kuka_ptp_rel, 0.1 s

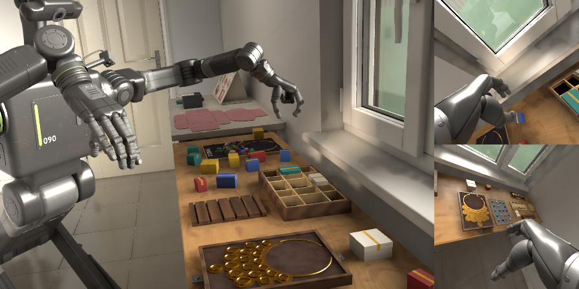R joints 103 40 -67 117 -112 101 -110, 486 -130 258, 0 0 -100, 100 0 0, 96, tips 15 -12 123, 21 106 124, 4 106 125, -13 107 122, -28 104 102. L joints -15 91 34 100 61 -77 54, 461 585 181, 1 3 -100, -73 -69 -3, 39, tips 15 -20 124, 24 -74 125, 6 -74 125, -10 -40 66, -21 -39 60. Torso joints 191. Base. Camera 1087 -567 466, -60 75 -28, 79 61 -8

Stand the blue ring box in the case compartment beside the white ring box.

L: PTP_REL {A1 8.76, A2 -4.01, A3 -4.75, A4 -0.41, A5 -2.05, A6 -2.28, A7 -5.62}
